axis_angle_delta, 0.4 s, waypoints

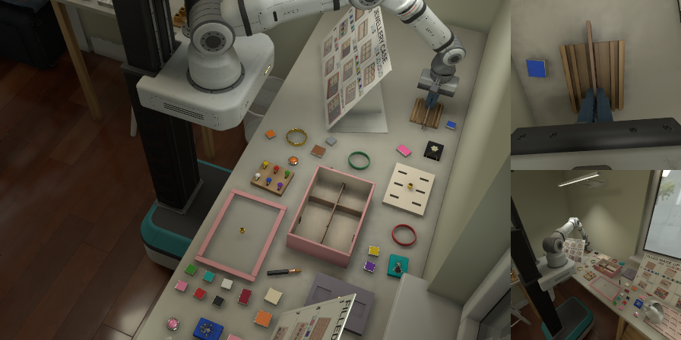R 651 327 27, -1 -1 -100, -100 -1 1, 3. Base. Camera 608 -993 1279, -24 55 -80, 92 39 0

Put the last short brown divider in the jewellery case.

position: 0.0 -0.6 5.5; rotation: 0.03 -0.04 1.00 1.5; gripper: 0.0
base: 0.0 0.0 0.0
